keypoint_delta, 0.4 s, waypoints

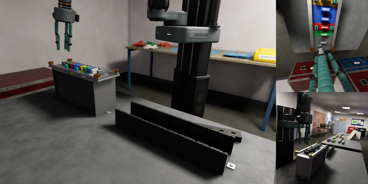R -404 130 998, -14 99 0, 11 1 -99, 45. Base. Camera 408, 1 36 93, 100 -2 0

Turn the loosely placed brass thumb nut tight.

R564481538502501501502501501 B500500500
